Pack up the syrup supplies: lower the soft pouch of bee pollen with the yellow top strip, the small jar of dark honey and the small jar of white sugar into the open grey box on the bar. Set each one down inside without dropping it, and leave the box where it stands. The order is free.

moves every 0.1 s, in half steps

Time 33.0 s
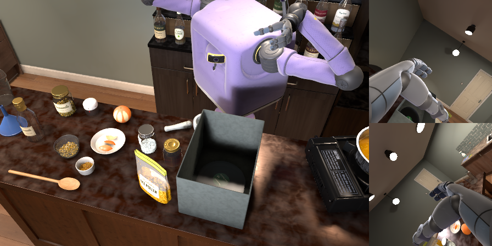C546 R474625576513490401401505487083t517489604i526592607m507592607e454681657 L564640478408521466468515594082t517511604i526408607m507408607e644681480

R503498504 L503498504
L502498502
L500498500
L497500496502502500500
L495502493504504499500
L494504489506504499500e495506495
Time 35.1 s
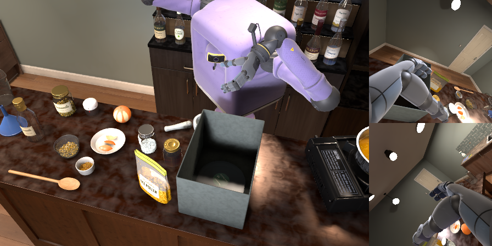C546 R474625576513490401401505487083t517489604i526592607m507592607e454681658 L530663458413548510501481598082t517511604i526408607m507408607e622690464

L432544494509516484500
L428546497507516482500
L429548501505516483500
L432550505503514481500
L436550506500514480500e458484492
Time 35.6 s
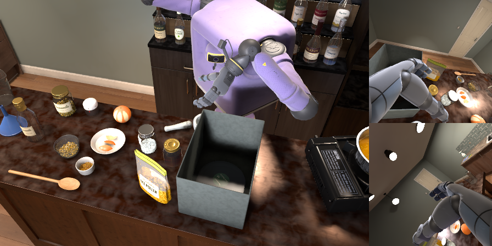C546 R474625576513490401401505487083t517489604i526592607m507592607e454681658 L510677458425561526512474596082t517511604i526408607m507408607e603695458

L438550508498514480500
L442550507498512480500
L444552506496510478500
L450552503494510479500
L456550502492510479500
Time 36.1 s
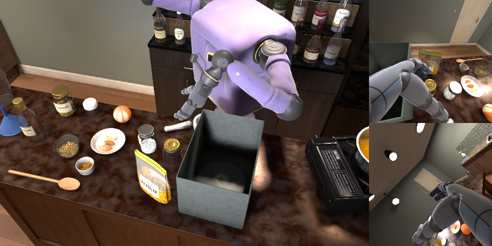C546 R474625576513490401401505487083t517489604i526592607m507592607e454681658 L495692459442576531517475595082t517511604i526408607m507408607e590694457

L463544499490508479500
L471540495488506480500e480456502
Re499504496 L474540493486504480500e519362515
L481536483486502480500e514372518
L485548474483502477500e492400520
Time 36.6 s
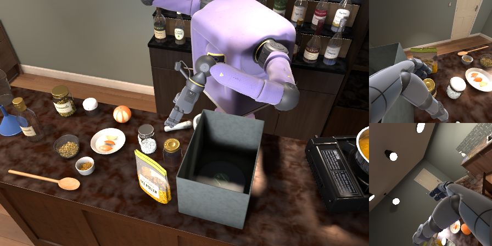C546 R475625577513490401401505487083t517489604i526592607m507592607e454681657 L488702459456586526519481596082t517511604i526408607m507408607e585683458

L489550461481500475500e483424519
L493536461481498477500e477440519
L499524472486500482500e478468512
L502516477487500486500e479480510
L502512477488500488500e481482510
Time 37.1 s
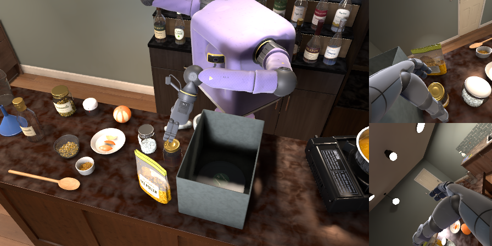C546 R474625576513490401401505487083t517489604i526592607m507592607e454681657 L487711449472595513517491598082t517511604i526408607m507408607e581670462

L502508479488500488500e481482510
L505504481490498490500e485484509
L505502485491498494500e487486508
L504500487493500495500e489490506
L504500489493500495500e491490506
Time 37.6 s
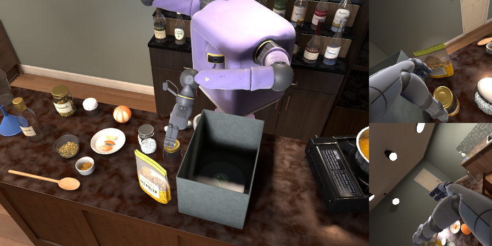C546 R474625576513490401401505487083t517489604i526592607m507592607e454681657 L488712444480598505516498599082t517511604i526408607m507408607e578666464

L505498493
L504498497498498498500
hold
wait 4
L503496504
L505494503
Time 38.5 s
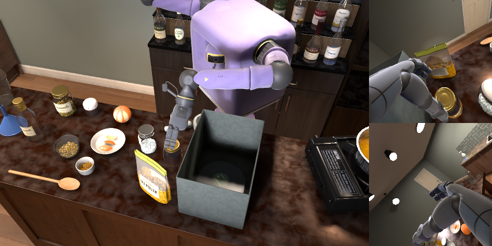C546 R474625576513490401401505487083t517489604i526592607m507592607e454681657 L488712443481598503515500599082t517511604i526408607m507408607e577665465

hold
hold
hold
L499518506
L496540509t500495501i500506500m500506500e488530490
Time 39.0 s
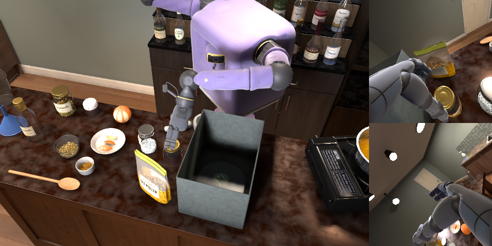C546 R474625576513490401401505487083t517489604i526592607m507592607e454681657 L488715444481598503515500599082t517511604i526408607m507408607e577666465

L493556507t500489501i500512500m500512500
L493562505t500487501i500512500m500512500
L493556505t500487500i500512500m500512500
L493540505t500488500i500512500m500512500
L496520503t499500500i500512500m500512500
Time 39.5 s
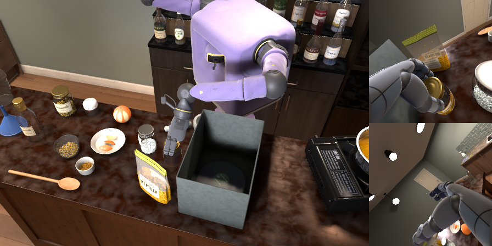C546 R474625577513490401401505487083t517489604i526592607m507592607e454681657 L485729445481598503515500599054t517496605i526426607m507426607e574673463

L502506500t500496500i500500499m500499500
Lt500485500i500505499m500500499
Lt501473498i500511498m500503499
Lt501471496i500515497m500507499
hold
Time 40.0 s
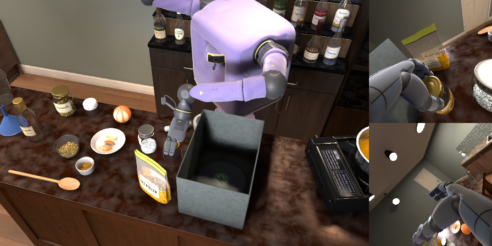C546 R474625577513490401401505487083t517489604i526592607m507592607e454681657 L486729445481598503515500599051t519493606i526426606m507426606e573674463

L502492500t500473496i500518497m500509499
L502484500t499473496m500510499
L500466500
L500450502e501476508
L503450504e500476508
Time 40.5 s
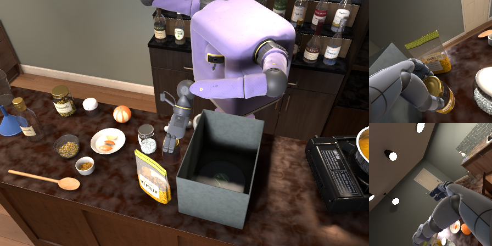C546 R474625576513490401401505487083t517489604i526592607m507592607e454681657 L485723445481598503515500599051t519493606i526426606m507426606e574671463

L505458503
L503474504
hold
hold
Lt498473496
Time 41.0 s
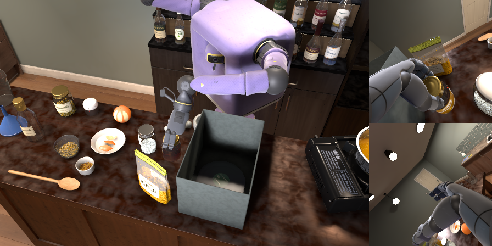C546 R474625576513490401401505487083t517489604i526592607m507592607e454681657 L486720445481598503515500599051t519493606i526426606m507426607e574669464

L503490504
L502470502
L502444502
L504416499
L505398493500498500500
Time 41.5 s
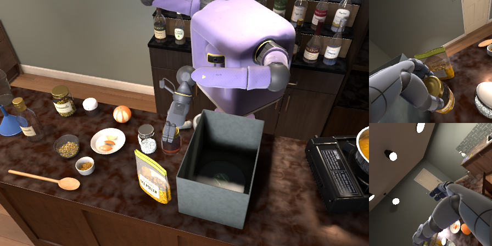C546 R474625576513490401401505487083t517489604i526592607m507592607e454681657 L486707444481598503515500599051t518493606i526426607m507426607e575666465

L506390487e490460520
L507390480500496500500
L509392470500494500500
L513398459500494500500
L518408446498494500500
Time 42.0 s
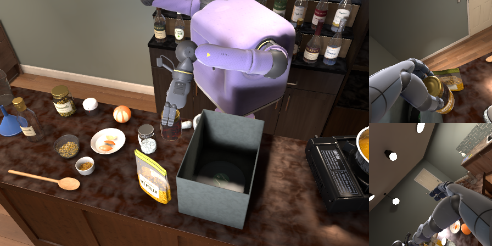C546 R474625576513490401401505487083t517489604i526592607m507592607e454681657 L488679435481598503510499599051t518493606i526426607m507426607e572658470

L524418432498494500500
L534436422500494500500e475488519
L546454418500494500500e480494512
L563474421498494500500e502504498
L576498429498494500500t498474496e527512483
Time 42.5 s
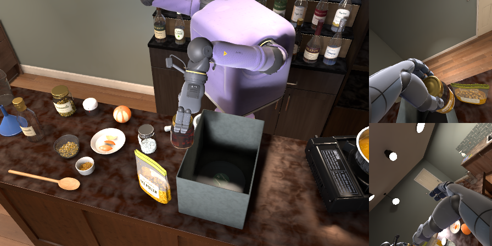C546 R474625576513490401401505487083t517489604i526592607m507592607e454681657 L499668413481598501505500600051t518493606i526426607m507426607e569655472

L585522441498494500500e556522471
L584540458500494500500e576532470
L576560473500494500500e580538469
L566574484500494500500e576544471
L553584490500494498500e565550478
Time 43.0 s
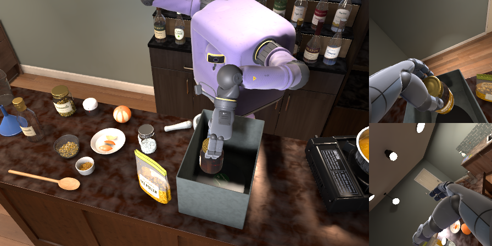C546 R475625576513490401401505487083t517489604i526592607m507592607e454681657 L520685403481598500499500600051t517493606i526426607m507426607e590664464

L543590492500494498500e552550482
L532596496500496500500e544550486
L524596499500496500500e534552487
L518594501500494500500
L513588502
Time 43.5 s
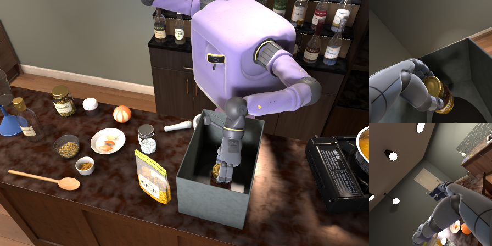C546 R474625576513490401401505487083t517489604i526592607m507592607e454681657 L527712401481598499495500600051t517493606i526426607m507426607e602679460

L509572502
L507554503
L503538504500498500500
L503526504
L501516504
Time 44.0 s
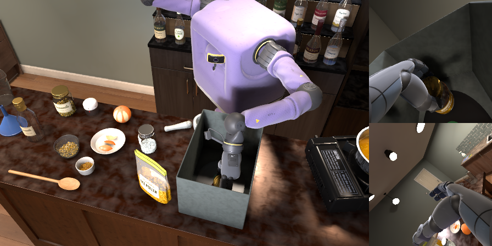C546 R474625576513490401401505487083t517489604i526592607m507592607e454681657 L528727401481598499494499600051t517493606i526426607m507426607e604684459

L501510504
L503502504
hold
hold
L502502502500500500500t500480498i500514498m500508500
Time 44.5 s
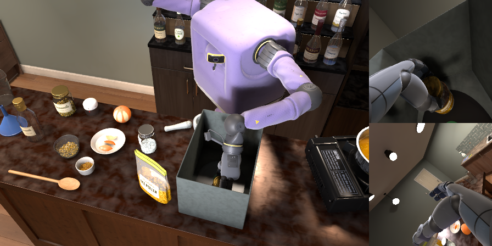C546 R474625576513490401401505487083t517489604i526592607m507592607e454681657 L528727401481598499494500600051t517493606i526426607m507426607e604685459

Lt500493500i500505500m500503500
Lt500501500i500499500m500499500
Lt500503500i500497500m500497500
Lt500504500i500495500m500495500
Lt499512499i500491500m500488500
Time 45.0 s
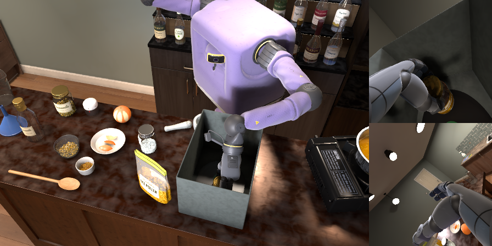C546 R474625576513490401401505487083t517489604i526592607m507592607e454681657 L528728401481598499494500600060t517497606i526421607m507421607e604685459

Lt499510500m500492500
Lt500506500
L501492504
L501472504t500498500
L499448506500502500500t500499500
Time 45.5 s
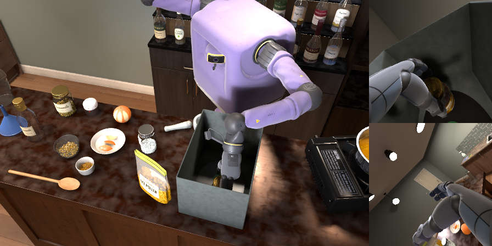C546 R474625576513490401401505487083t517489604i526592607m507592607e454681657 L528724401481598499494500600074t517505606i526415607m507415607e604685459

L496422509500506500500
L492404512500510500500t500505499i500495500m500495500
L483396519500512500500
L477398527500516500500e472458505
L462406538498518500500e469454508
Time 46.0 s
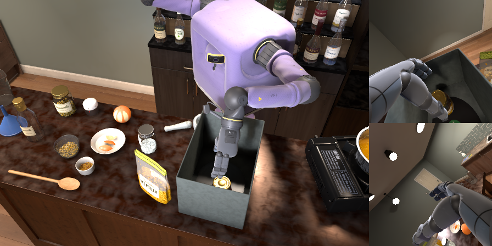C546 R474625576513490401401505487083t517489604i526592607m507592607e454681657 L523699406481598501506500600082t517509605i526410607m507410607e601677460

L452416548498520500500
L440436558500520500500
L433456566500518500500
L426476571500518500500
L424490573500520500500e453480509
